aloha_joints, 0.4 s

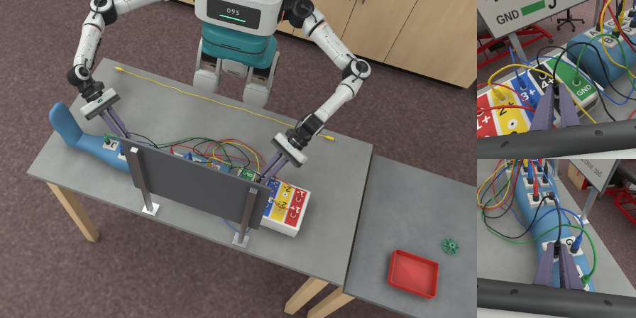R joints 83 49 -84 60 -48 58 -66, 660 -242 121, 37 70 -61, 89 -46 0, 11. L joints 67 59 -69 88 -92 37 -12, 666 267 103, 68 -45 -58, -55 -83 0, 11. Torso joints 314. Base. Camera 1360 261 1449, -48 -6 -87, -26 96 8
[1.162, 1.033, -1.199, 1.530, -1.604, 0.639, -0.216, 0.08, 1.443, 0.854, -1.474, 1.052, -0.835, 1.019, -1.150, 0.08, 0.314, 0.000, 0.000, 0.000]

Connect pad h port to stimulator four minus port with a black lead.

[1.141, 1.017, -1.207, 1.508, -1.608, 0.628, -0.228, 0.00, 1.444, 0.849, -1.476, 1.044, -0.836, 1.024, -1.150, 0.00, 0.313, 0.000, 0.000, 0.000]
